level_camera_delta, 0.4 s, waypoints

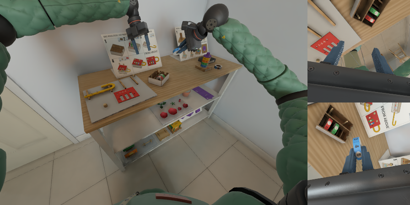R 150 186 635, -43 70 58, -17 -69 71, 13. L -62 192 641, 27 92 -27, 93 -33 -19, 66. Base. Camera 412, 0 69 72, 100 0 0

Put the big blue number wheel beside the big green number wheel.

R547520542459541491487 L401537456546526485500 B500500500
